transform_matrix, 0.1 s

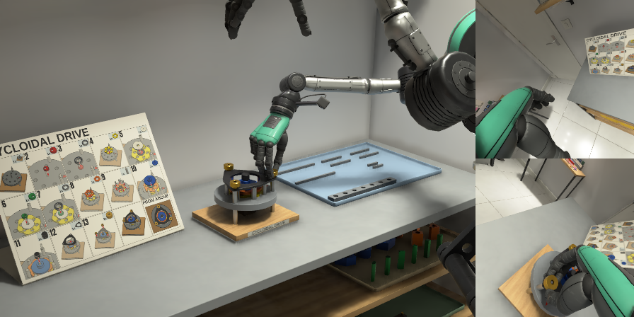R 494 -326 929, 1 -1 -100, 62 78 0, 17, tips 13 31 123, 24 64 126, 6 61 125, -10 40 62, -21 39 56. L 541 187 1365, 0 0 -100, -100 0 0, 96, tips 15 12 123, 21 -106 124, 4 -106 125, -13 -107 122, -28 -104 102. Base. Camera 624 1385 1572, -3 -94 -34, -100 3 0
right matrix: -0.785 0.620 0.006 0.494 0.620 0.785 -0.011 -0.326 -0.011 -0.005 -1.000 0.929; gripper: 0.017; thumb: 0.013 0.031 0.123; index: 0.024 0.064 0.126; middle: 0.006 0.061 0.125; ring: -0.010 0.040 0.062; little: -0.021 0.039 0.056
left matrix: 0.000 -1.000 -0.002 0.541 -1.000 0.000 0.005 0.187 -0.005 0.002 -1.000 1.365; gripper: 0.096; thumb: 0.015 0.012 0.123; index: 0.021 -0.106 0.124; middle: 0.004 -0.106 0.125; ring: -0.013 -0.107 0.122; little: -0.028 -0.104 0.102
base: 0.000 0.000 0.000

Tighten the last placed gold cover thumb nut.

right matrix: -0.418 0.908 0.011 0.492 0.908 0.418 -0.006 -0.323 -0.010 0.007 -1.000 0.931; gripper: 0.002; thumb: 0.017 0.045 0.119; index: 0.022 0.054 0.122; middle: 0.006 0.055 0.122; ring: -0.010 0.040 0.059; little: -0.021 0.039 0.055
left matrix: 0.000 -1.000 -0.001 0.540 -1.000 0.000 0.005 0.188 -0.005 0.001 -1.000 1.366
